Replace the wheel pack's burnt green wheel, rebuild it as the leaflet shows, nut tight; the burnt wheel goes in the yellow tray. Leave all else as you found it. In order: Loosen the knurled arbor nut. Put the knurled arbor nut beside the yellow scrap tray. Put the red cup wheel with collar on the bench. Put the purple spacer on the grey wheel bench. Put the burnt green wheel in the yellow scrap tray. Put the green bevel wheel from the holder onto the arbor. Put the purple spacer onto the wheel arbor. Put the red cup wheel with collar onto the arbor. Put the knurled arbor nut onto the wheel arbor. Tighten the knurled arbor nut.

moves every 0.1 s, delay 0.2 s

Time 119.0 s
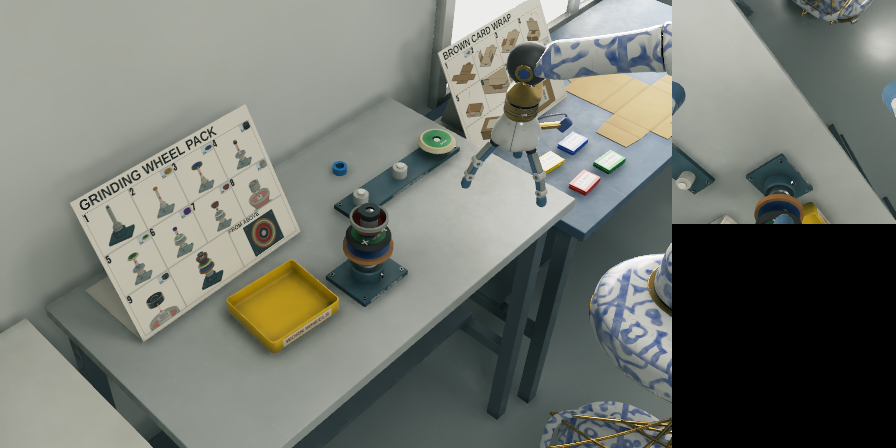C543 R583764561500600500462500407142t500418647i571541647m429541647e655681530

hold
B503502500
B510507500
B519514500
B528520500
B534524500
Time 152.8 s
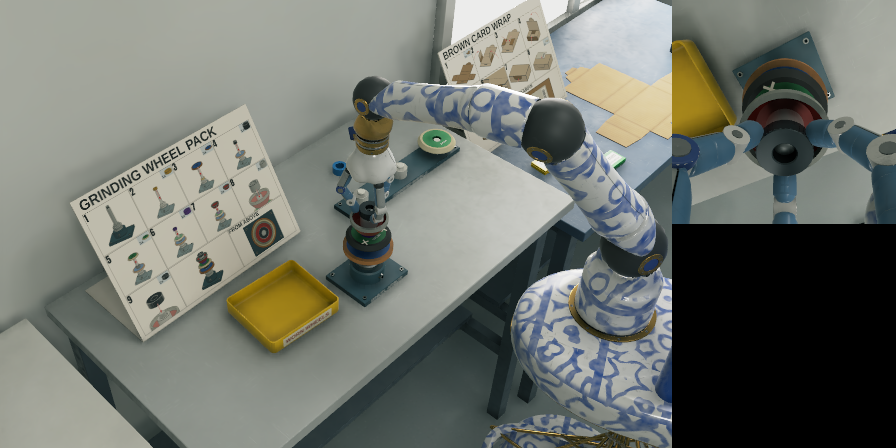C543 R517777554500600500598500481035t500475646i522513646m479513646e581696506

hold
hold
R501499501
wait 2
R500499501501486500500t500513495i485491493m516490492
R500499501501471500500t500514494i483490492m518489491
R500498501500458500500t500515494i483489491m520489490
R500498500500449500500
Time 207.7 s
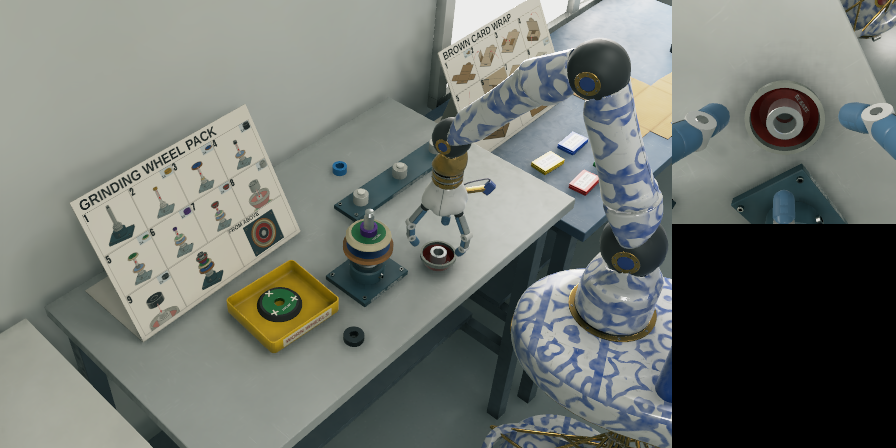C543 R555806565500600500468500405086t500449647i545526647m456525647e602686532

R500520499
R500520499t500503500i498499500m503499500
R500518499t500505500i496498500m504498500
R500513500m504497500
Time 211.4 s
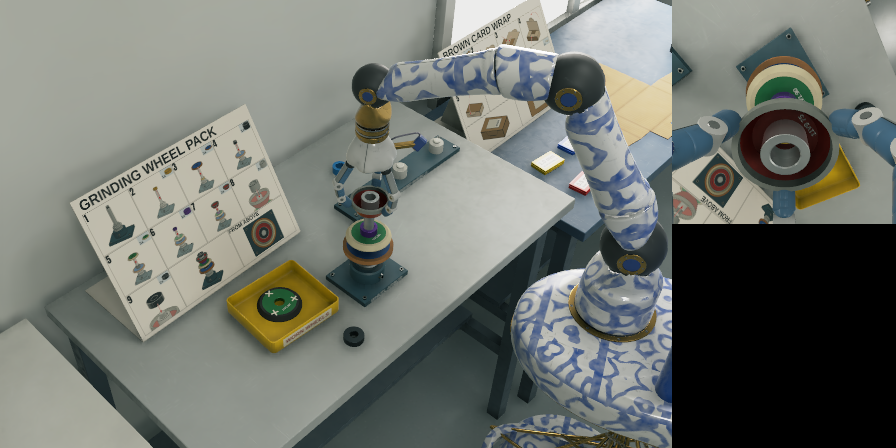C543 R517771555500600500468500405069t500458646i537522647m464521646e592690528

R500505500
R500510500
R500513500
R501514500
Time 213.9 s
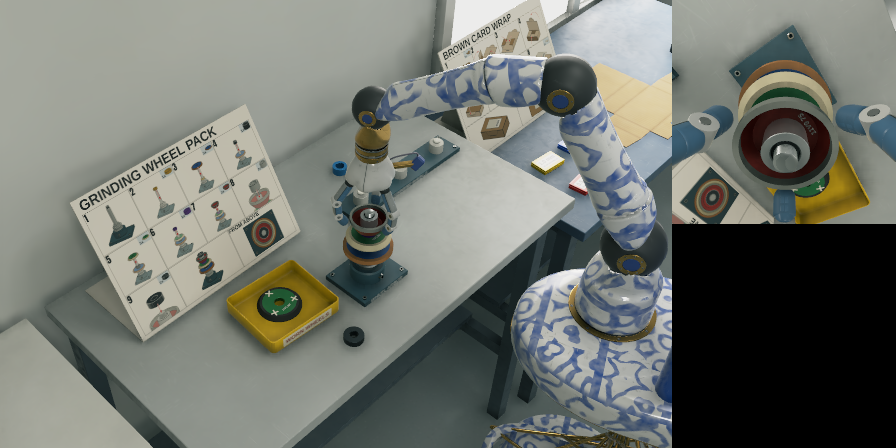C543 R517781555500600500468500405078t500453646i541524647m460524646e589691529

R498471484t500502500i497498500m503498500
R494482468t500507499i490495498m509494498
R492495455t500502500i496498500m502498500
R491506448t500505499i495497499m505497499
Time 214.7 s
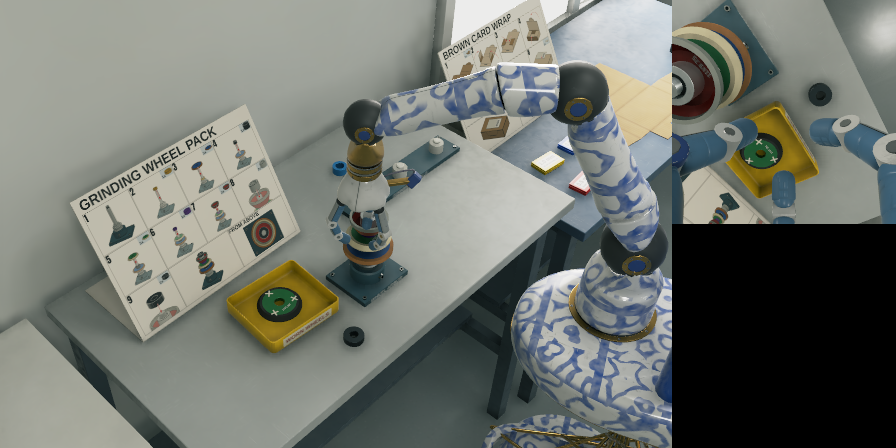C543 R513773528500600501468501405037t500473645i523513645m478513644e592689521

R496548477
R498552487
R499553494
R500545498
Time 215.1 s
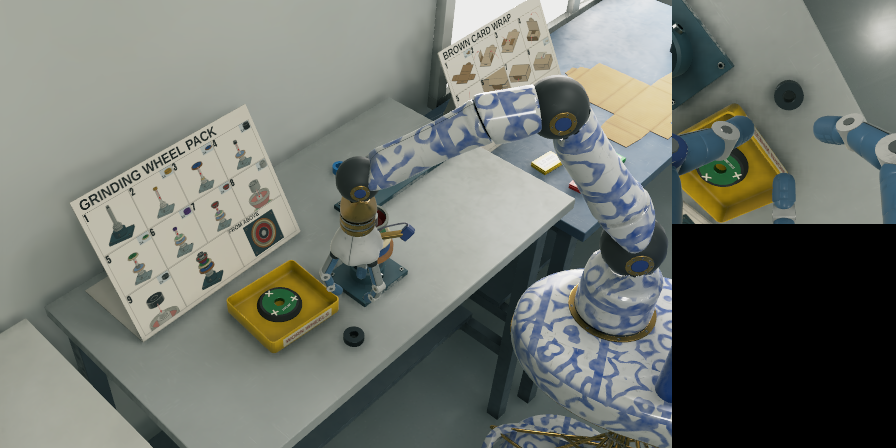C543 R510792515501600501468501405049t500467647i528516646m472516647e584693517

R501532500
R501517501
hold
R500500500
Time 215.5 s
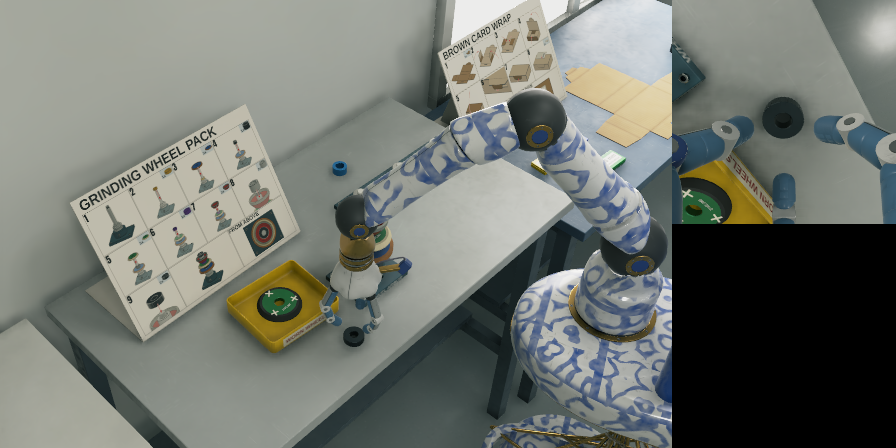C543 R510809514500600500468501405049t500467647i528516646m472516647e577699517

hold
R500501500
R500507500
R500514500
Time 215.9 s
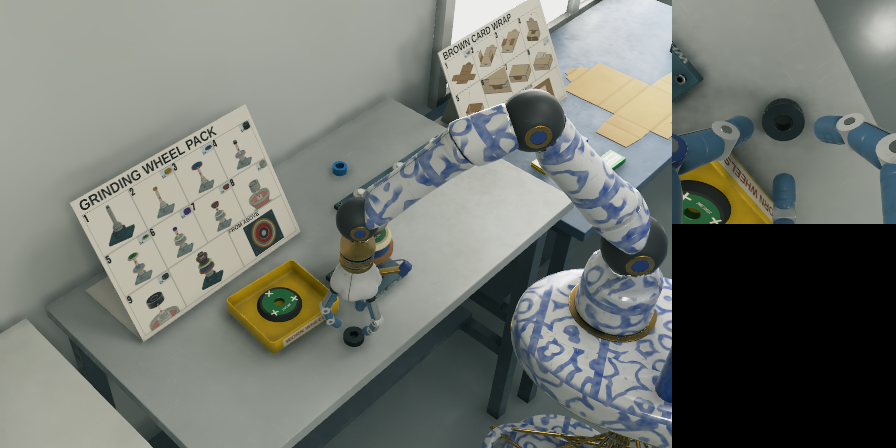C543 R510809514500600500468500405049t500467647i528516646m472516647e576699517

R499519500
R499521500t500503500i498499500m503498500e490509497
R500518500t500505500i496498500m505497500e492508497
R501513500e494505498
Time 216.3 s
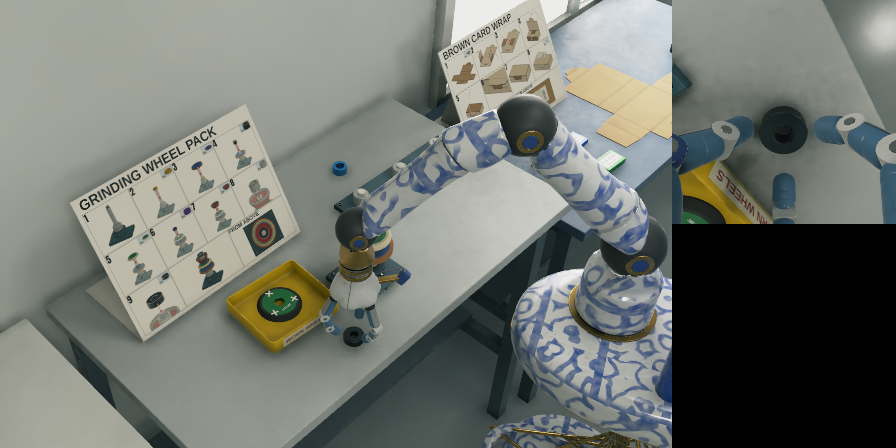C543 R510816514500600500468500405049t500467647i528516646m472516647e573701517

R501506501t500505500i496498500m505497500
Rt500505500i496498500m505497500
Rt500502500i496498500m501500500
Rt500499500i496497500
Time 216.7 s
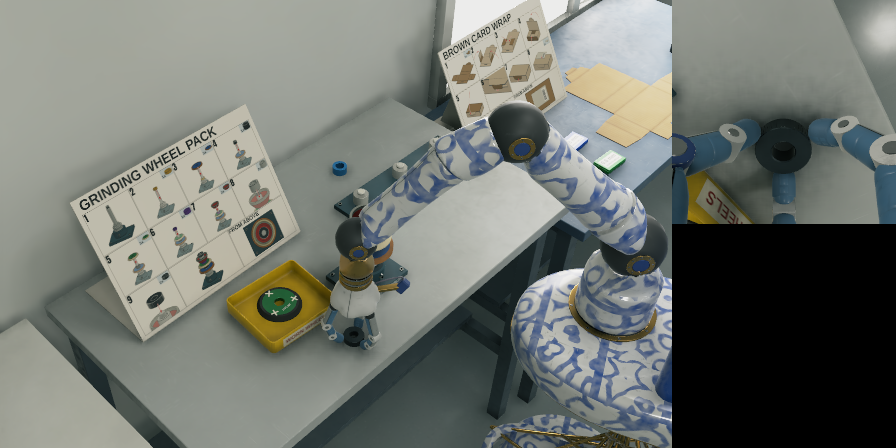C543 R510821514500600500468500405039t500473647i524514646m477513647e571704516

Rt500504498i496497498m506496497
Rt500511496i490494495m514492494
Rt500513495i488493494m516490493
Rt500512496
Ri488493495m514491494
hold
R500498500
R500491500
R500481500
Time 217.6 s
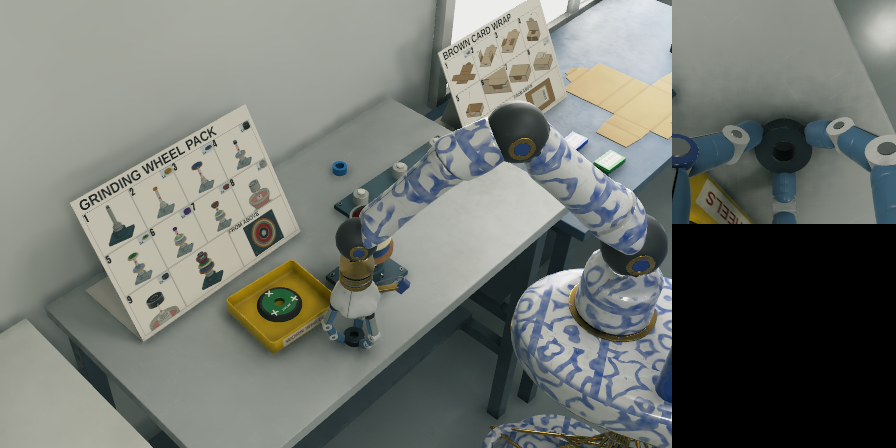C543 R510821514500600500468500405035t500475646i522513646m478513646e571704516

R500469500
R500459500i487493494m515490493
R500451500t500513495i485491493m517489492
R500447501t500515494i483490492m518488491
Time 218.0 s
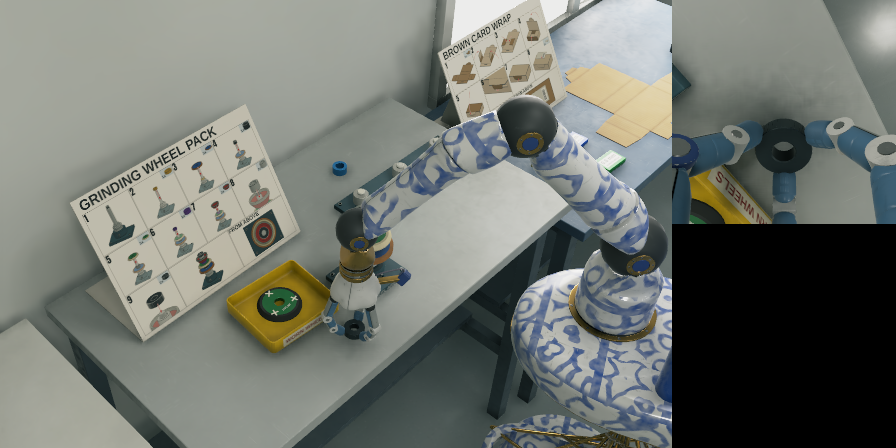C543 R510813514500600500468500405035t500475646i522513646m478513647e574700516

R500446502t500516493i482490491m519488490
R501446504
R502449512
R504454523
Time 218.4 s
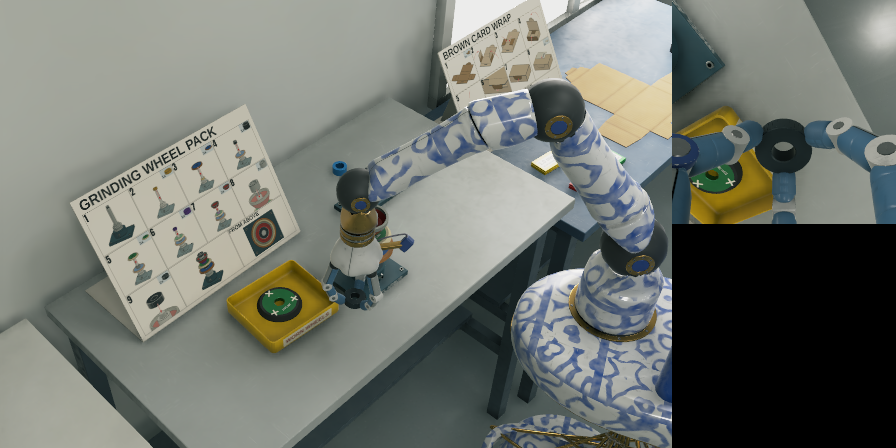C543 R510791514499600500468500405034t500475646i521513646m478512646e584693516

R506466536
R508478546
R509488551
R510496553
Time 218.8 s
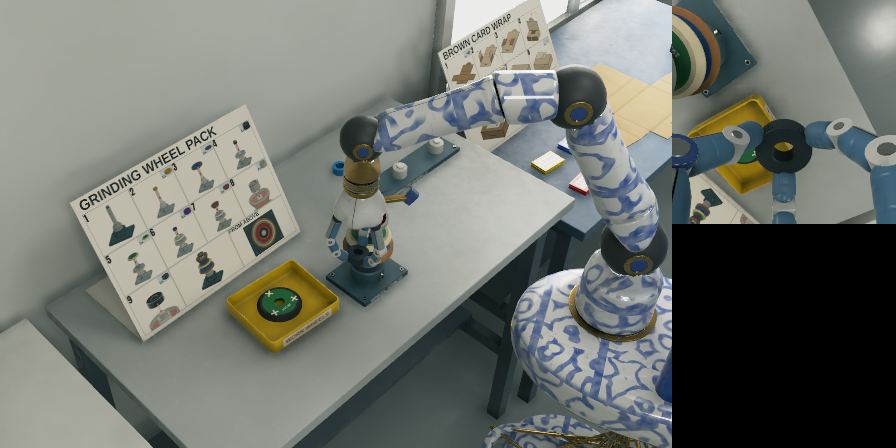C543 R512772524500600500468500405034t500475646i521513646m478513646e591689519

R509500551
R508503546
R506510531
R503515515
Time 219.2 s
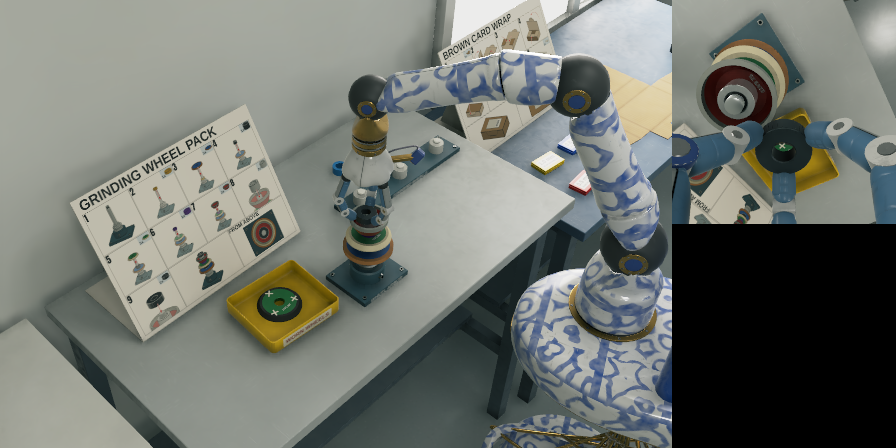C543 R516769546500600500468500405034t500475646i521513646m478513646e593689526

R501511505
hold
hold
hold
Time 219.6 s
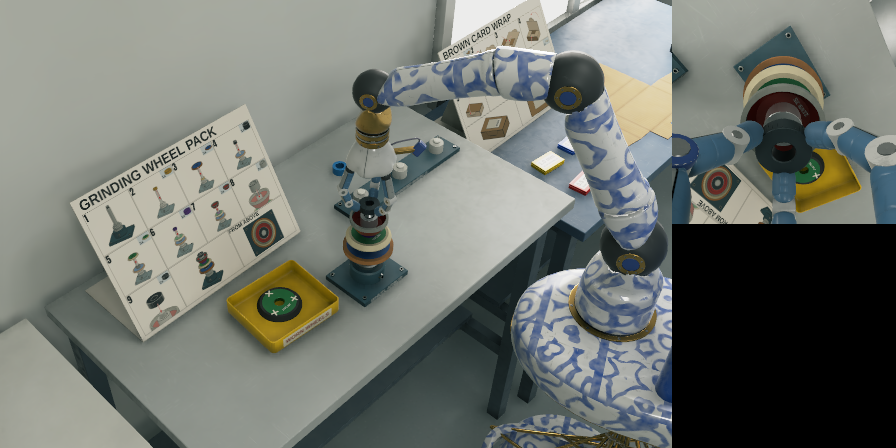C543 R517774555500600500468500405034t500475646i521513646m478513646e592690529

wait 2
R500503500
R500506500
R500507500
R500506500
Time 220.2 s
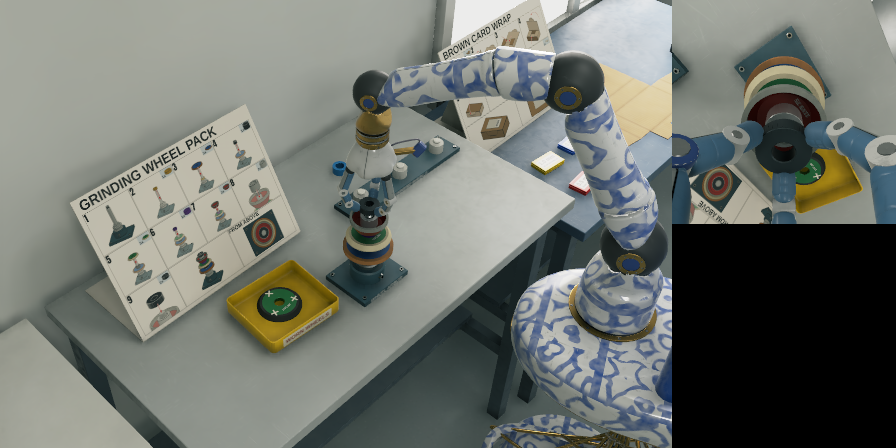C543 R518774555500600500468500405034t500475646i521513646m478513646e592690529

hold
hold
R499501500500511500500t500514495i483490492m517488492
R499501500500525500500t500513495i485491493m515489493
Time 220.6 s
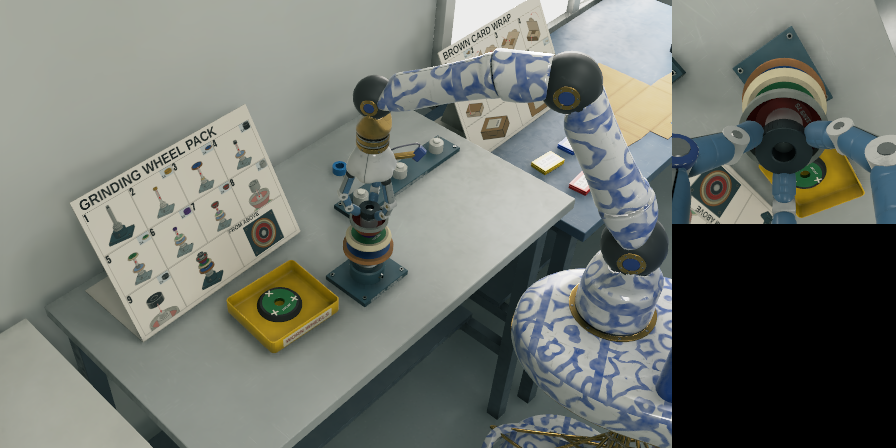C543 R518776555500600500468500405034t500475646i521513646m479513646e591690529

R500502500500539500500t500511496i486492494m513489494
R500502500499550500500i487493494m512490494
R500502500499556500500i488494495m512491495e495502490
R500502500500558500500t500510497m512491495
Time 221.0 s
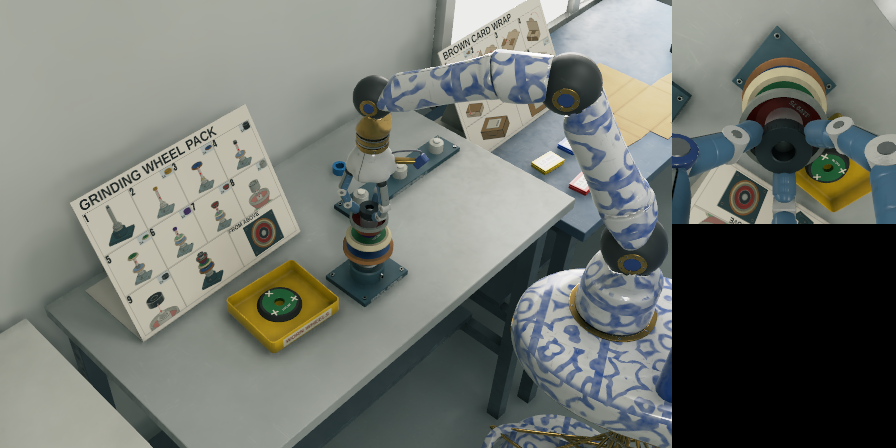C543 R518776555500600500439500421034t500475646i522512646m479512646e591690528

R500502500500558500500m511491495
R500502500499558500500i489494495
R500502500499557500500
R500502500500557500500
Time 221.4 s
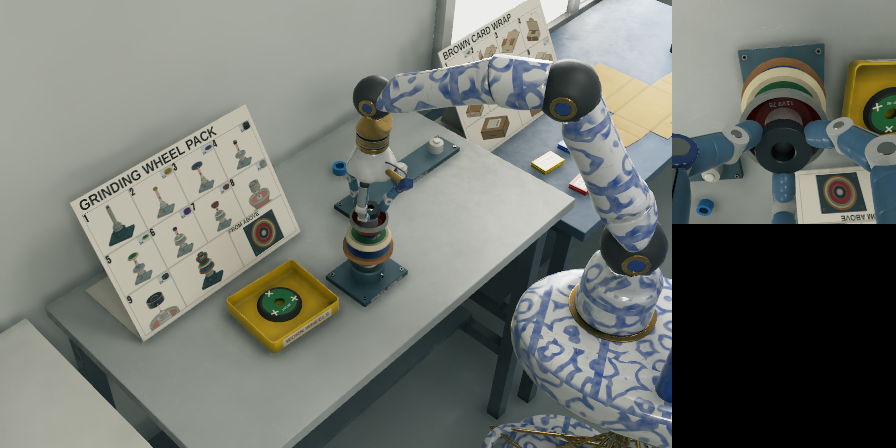C543 R518776555500600500400500493035t500474646i522512646m478512647e590690524

R500502500500558500500t500509497i490495496
R500502500500558500500
R500502500500557500500m511492496
R500502500500557500500
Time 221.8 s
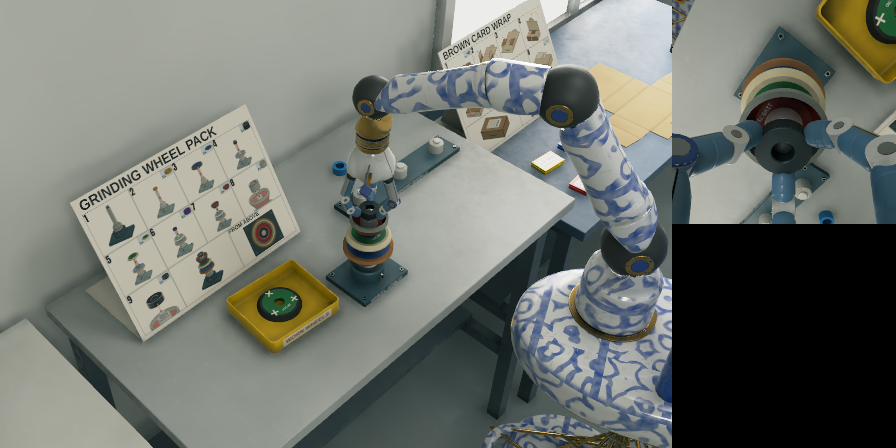C543 R518776555500600500429500571035t500474647i522512646m478512647e588691521

R500502500500557500500
R500502500500557500500
R500502499500557500500e494503487
R500502499500558500500
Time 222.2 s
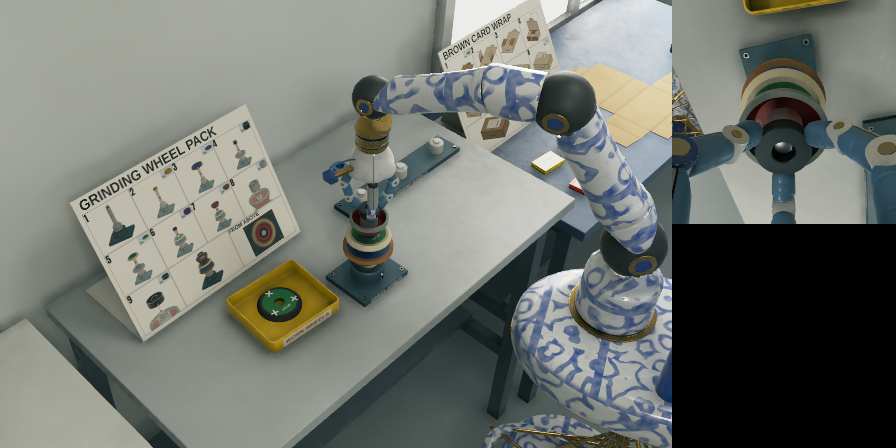C543 R518776555500600500506500600035t500474647i522513646m478512647e586692517

R500502500500557500500
R500502500500557500500
R500502500501557500500
R500503500501554500500t500507498i492496497m508493497
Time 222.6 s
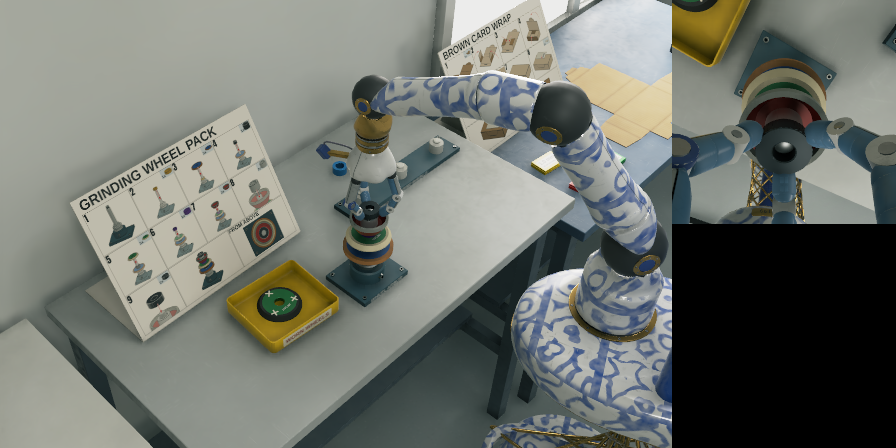C543 R518776555500600500579500561035t500474646i522513646m478513647e584693513

R500503500500540500500t500502499i497498499m503498499
R499502500500521500500t500499500i501500500m499500500
R499502500500503500500t500499500i501501500m499501500
R500502500500488500500t500498500i501501500m498500500
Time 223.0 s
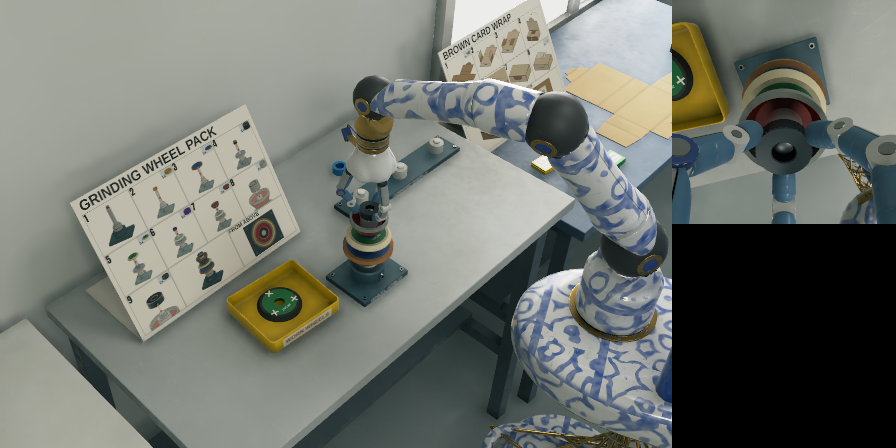C543 R518776555500600500600500492035t500474647i522513646m478513647e582695508

R500501500500467500500t500497500i502501500m498501500
R500500500500450500500t500496500i503501500m497501500
R500499500500442500500
R500499500500441500500i501501500m498501500
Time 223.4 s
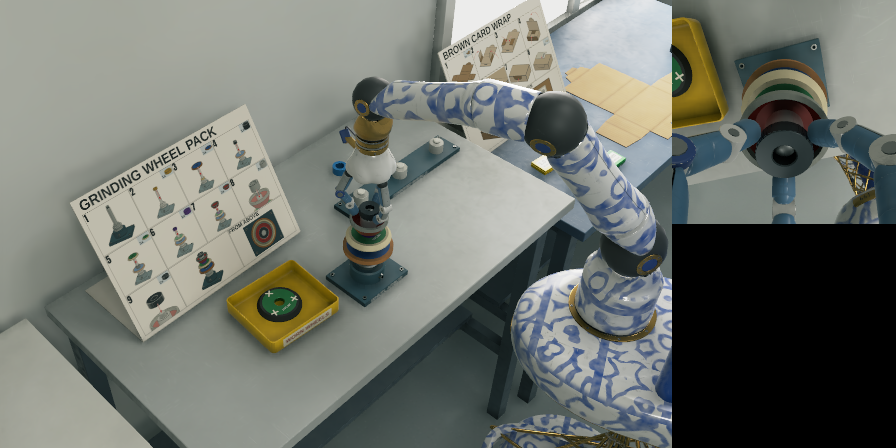C543 R517777554500600500599500510040t500472647i524514646m475514647e582694510

R500499500500441500500
R500500500500441500500
R500500500500441500500i501500500
R501500500500441500500e504498507
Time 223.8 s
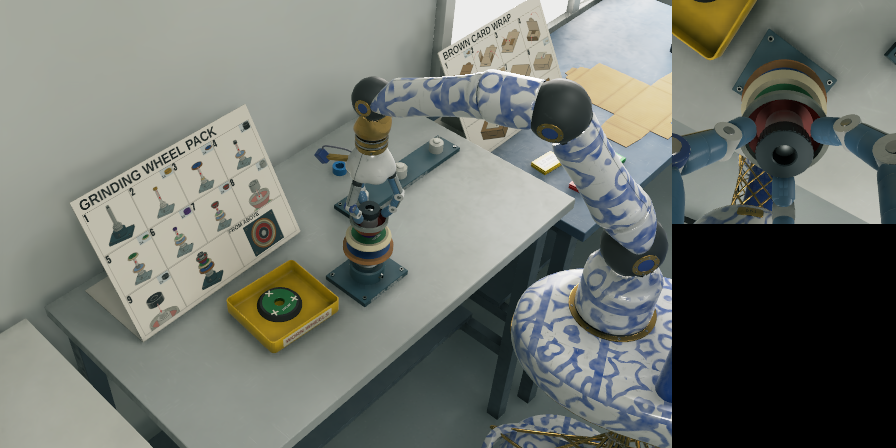C543 R517777555500600500556500583045t500469647i526515646m473515647e585692515

R500500500500441500500
R500499500500441500500
R500499500500441500500
R500500500500440500500
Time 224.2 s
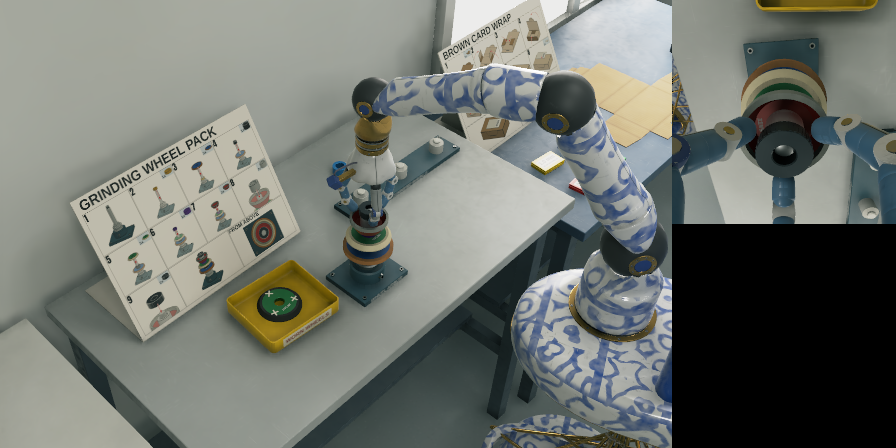C543 R518777554500600500471500596046t500469647i527515646m473515647e587691518

R500500500500441500500
R500500500500441500500
R500500500500441500500
R500499500500441499500
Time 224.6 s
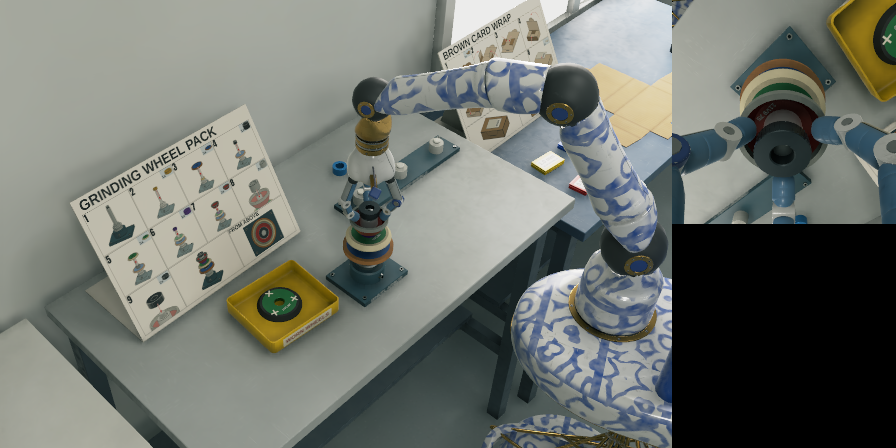C543 R517777555500600500407500538046t500469647i527515646m473515647e589691522

R500499500500441499500
R500500500500441500500
R500500500500441500500
R500500500500441500500
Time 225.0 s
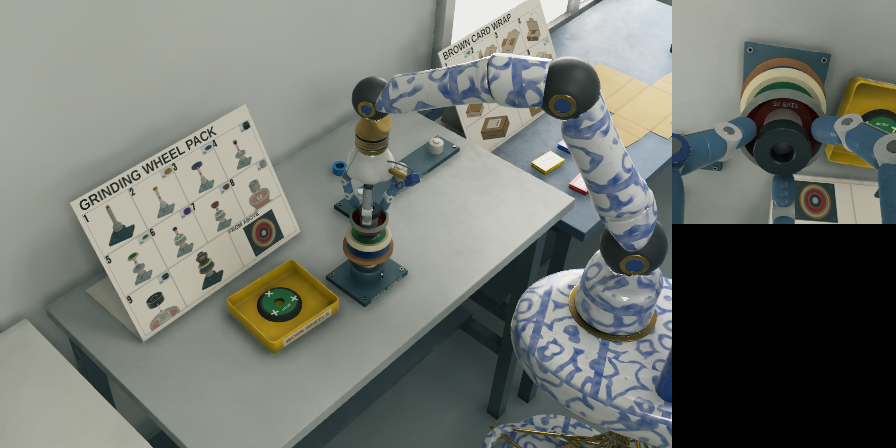C543 R517777554500600500412500452046t500469647i527515646m473515647e590690526

R500500500500441500500
R501500500500441500500e502500504
R501500500500441500500
R500500499500442500500t500503500i498499500m504498499
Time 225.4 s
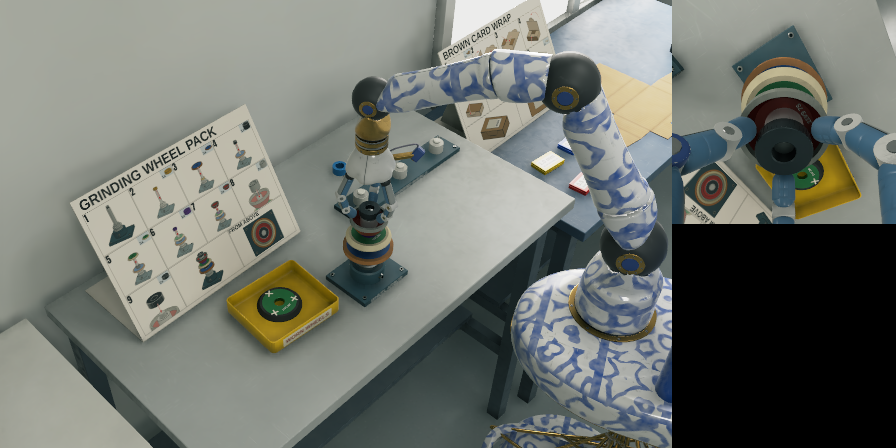C543 R517777555500600500482500402046t500469647i527515646m473515647e591690530

R500499500500452500500t500505500i496498500m506497499
R500499500500464500500t500505500
R500500500500480500500t500505500i496498500m504498500
R500500501500493500500t500501500i500500501m504498500
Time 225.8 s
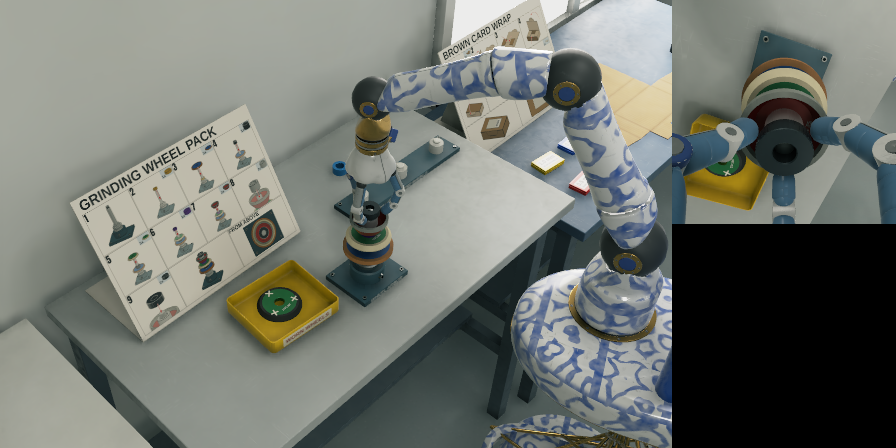C543 R518777555500600500559500420041t500472647i526514646m476514647e592690532

R500500500t500502499i497498499m504498499
Rt500506498i493495497m508496497
Ri492495496m508496496
Rt500506498
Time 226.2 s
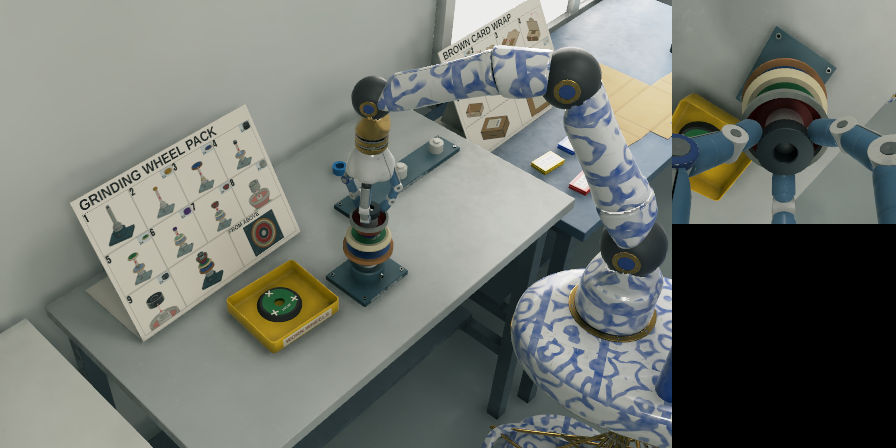C543 R517777554500600500573499432037t500474647i524514647m478512647e592691533

R500500500500508500500m508496497
R500500500500521500500i493495497
R500500500500536500500
R500500500500549500500
R501500500500557500500t500506498i491496497
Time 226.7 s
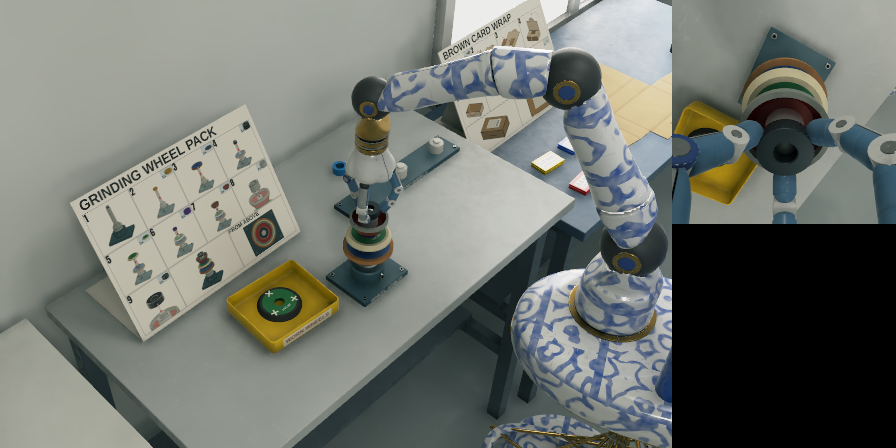C543 R517777554500600500563500422035t500474646i524513646m479513646e592691533

R501500500500559500500t500508497i489496496m508494496
R500500500500560500500i488496496m509493496
R500500500500560500500i489496496
R500500499500559500500m510494496
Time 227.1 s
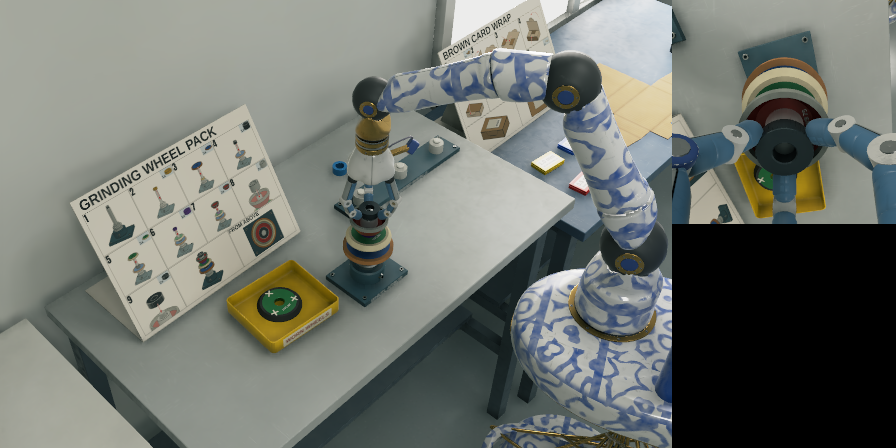C543 R517777555500600500488500401035t500474647i523512646m479512646e591690530

R500500499499559500500
R500500500499559500500
R500500500500559500500
R500500499500560500500
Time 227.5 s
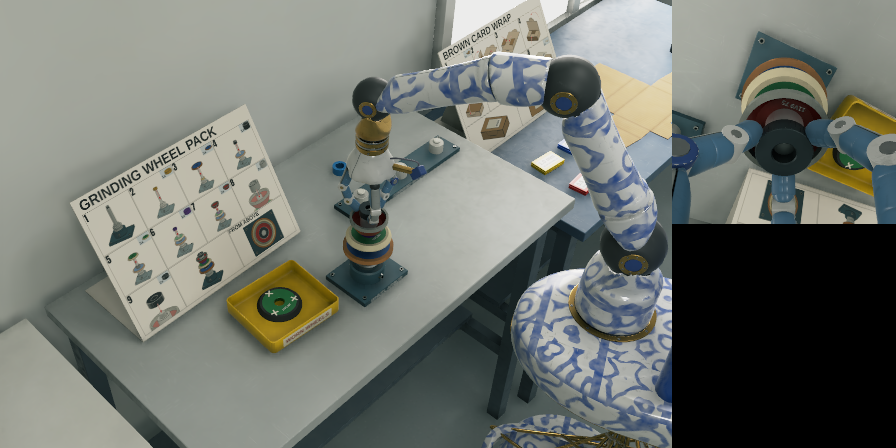C543 R518777555500600500415500447035t500474646i523513646m478512646e590690526

R500500499500560500500e496501488
R500500499500559500500
R499500499500559500500
R499500500500559500500
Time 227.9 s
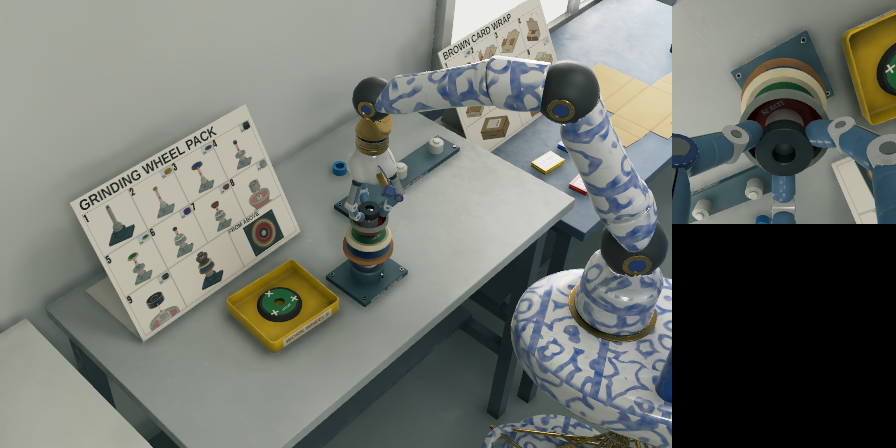C543 R518777555500600500406500533035t500474646i523513646m479512646e589691523

R499500500500559501500
R499500500500560501500
R499500500500560500500
R499500500500559500500
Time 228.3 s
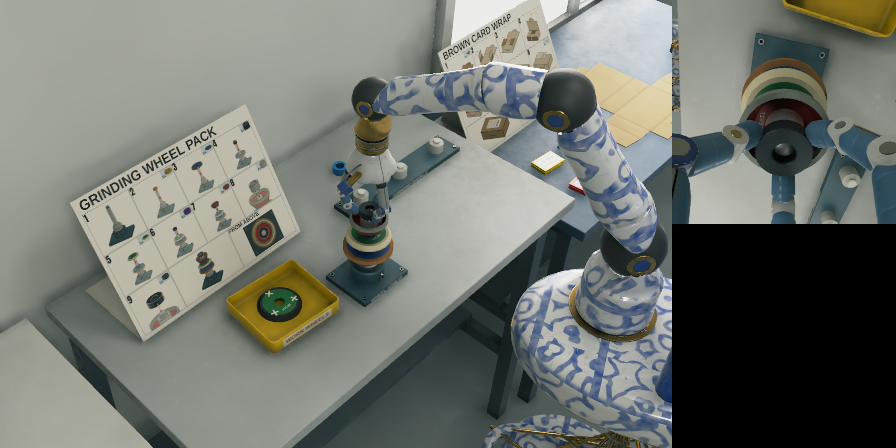C543 R518777555500600500466500594035t500474646i522513646m478512646e587691519

R499500500500560501500
R499500500500560500500
R499500500500559500500e493505486
R500500501500559500500m511493495
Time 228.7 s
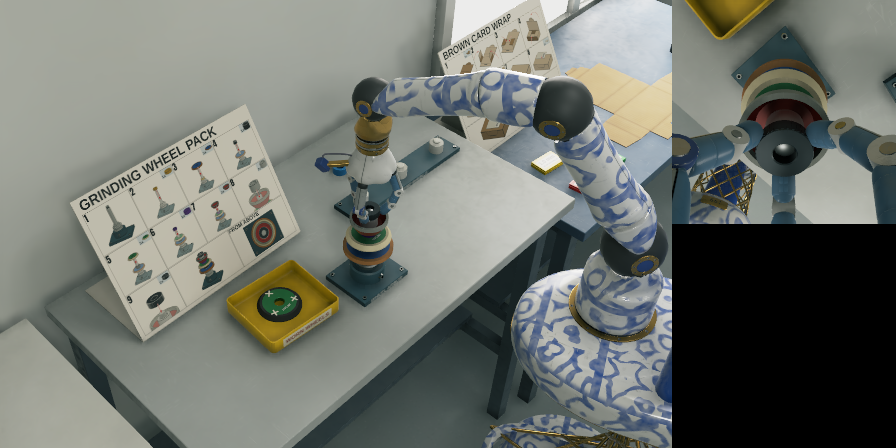C543 R518777554500600500552500585035t500475646i522513646m478512646e585692515

R500500501501559500500
R500500501501549500500t500504499i495497499m505497498
R500500500500531500500t500501500i499500500m500501500
Rt500499500i500501500m499501500
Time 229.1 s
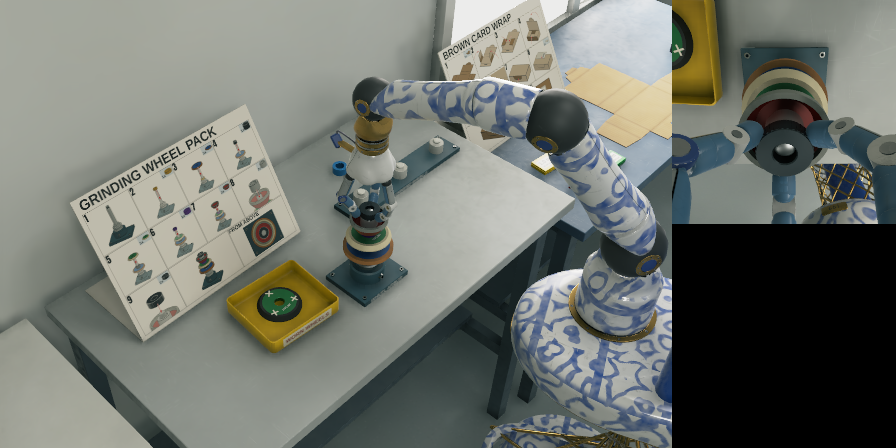C543 R518777554500600500599500514035t500475646i522513646m478512646e582695509

R500500501500496500500t500498500i501501500m498501500
R500500500500477500500t500498500i501501500m498500500
R500500500500457500500t500497500i502501500m498501500
R500500500500445500500i502501500m498501500
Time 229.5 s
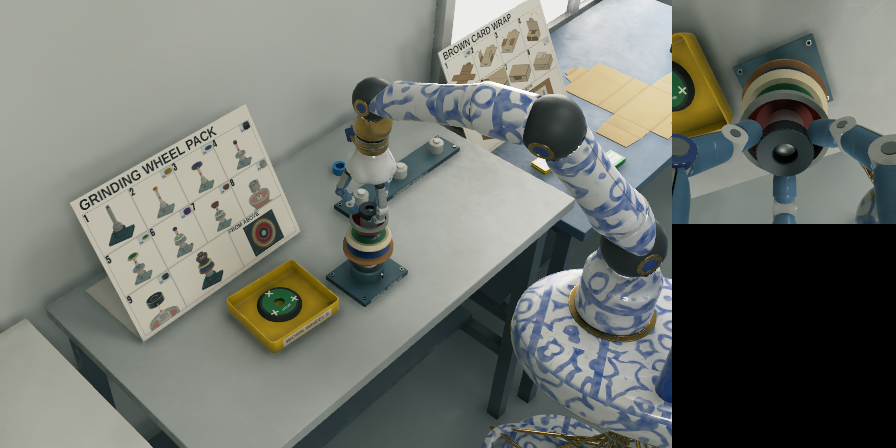C543 R517777554500600500599500490039t500473647i524514647m477514647e582695508

R500500500500441500500m498501500
R500500500500441500500t500499500
R500499501500440500500t500499500
R501499501500440500500
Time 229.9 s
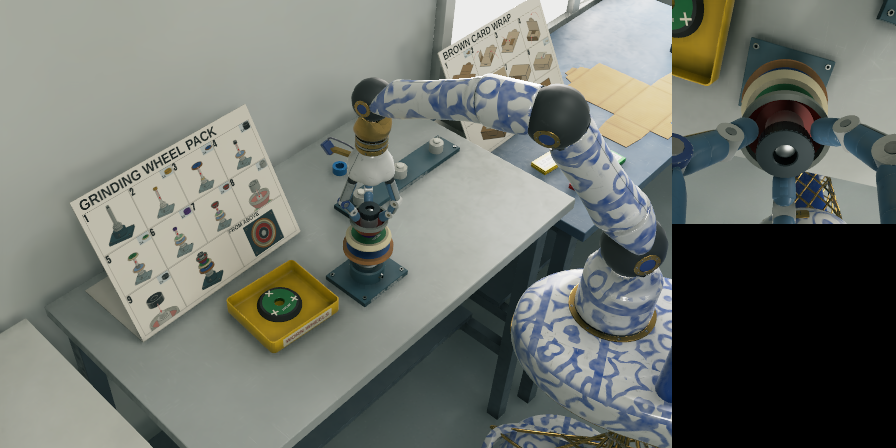C543 R517777554500600500580500560044t500470647i526516647m474515647e584693513

R501499500500441501500i501500500
R500500500500441500500
R500500500500441500500
R500500500500442500500
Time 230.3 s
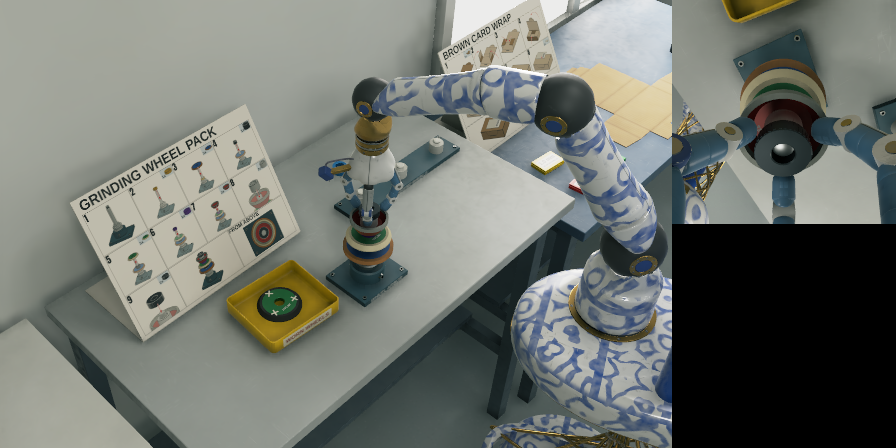C543 R518777555500600500504500600045t500470647i526516647m474515647e587692517

R500499500500441500500
R500499500500441500500e501500506
R500500500500441499500
R500500500500441499500
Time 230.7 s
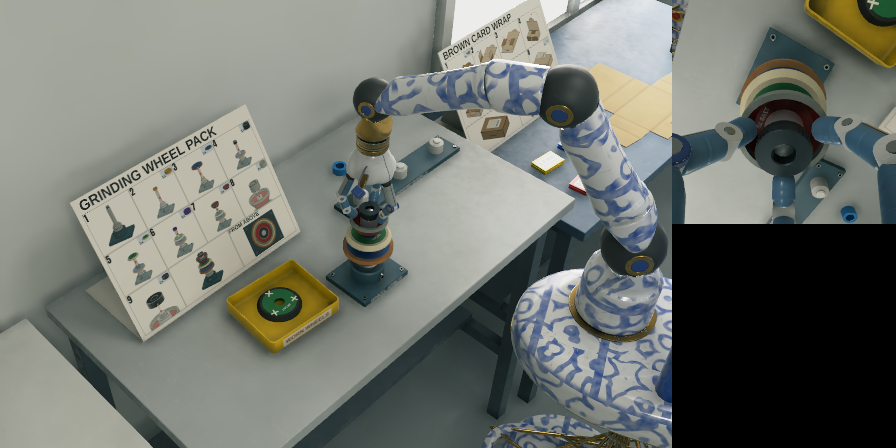C543 R518777555500600500425500566045t500470647i527516647m474515647e588691522

R500500500500441500500
R500500500500441500500
R500499500500441500500
R500499500500441500500
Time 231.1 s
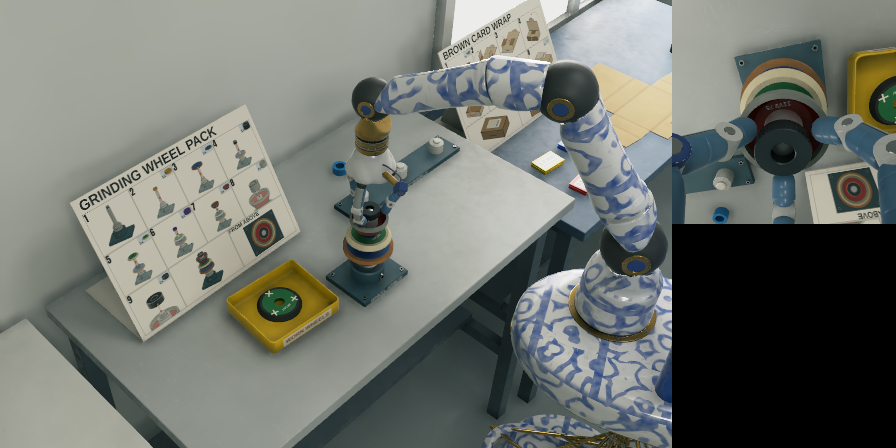C543 R518777555500600500401500483045t500470647i527516647m474515647e589691525

R500500500500441500500
R500500500500441500500
R500500500500441500500
R500500500500441500500
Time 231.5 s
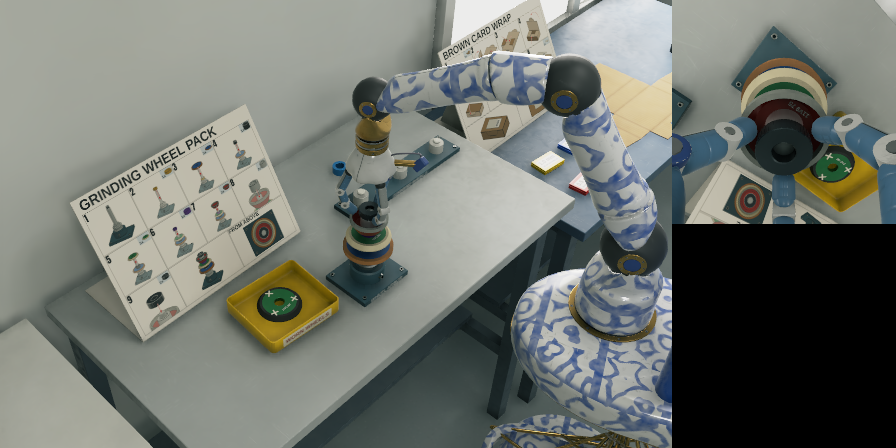C543 R517777555500600500451500413045t500470647i527516647m474515647e591690528

R500500500500441500500
R500500500500446500500t500505500i496497500m505498500
R501499500500457500500
R501499500500472500500t500505500i495497500m505497500
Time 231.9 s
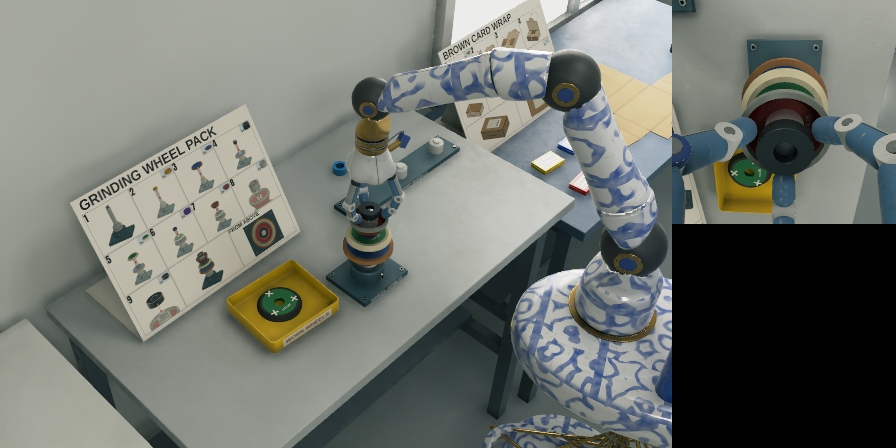C543 R517777555500600500536500407045t500470647i527516647m474515647e592691532

R500500500500488501500t500505500i495498500m505497500
Rt500503499i497498499m503498499
R500500500500500500500t500505498i493495497m508496497
Rt500508496i489493495m512494494
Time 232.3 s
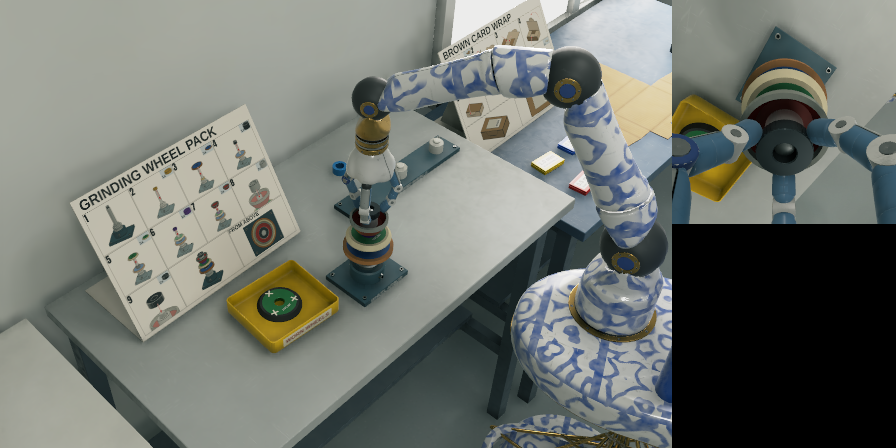C543 R518777555500600500573500432037t500474647i523514647m477513647e593691534

Ri491494496m510495495
R500500500500508500500t500505498i493495497m508496497
R500500500500521500500m508496497
R500500500500536500500
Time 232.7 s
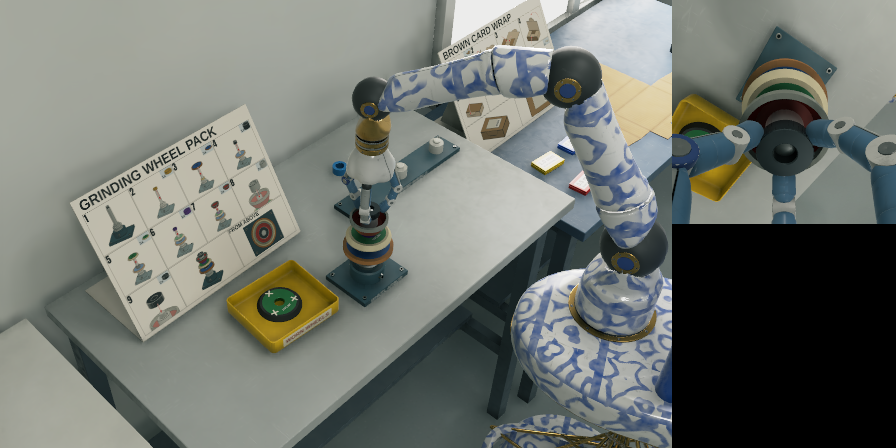C543 R518777555500600500573500432035t500475646i523513647m478513646e592691534

R500500500500549500500m507495497e497499490
R500500500500557500500t500506498i491496497
R500500500500559500500t500507497i490496496m508494496
R500500500500559500500t500508497i489495496m510494496
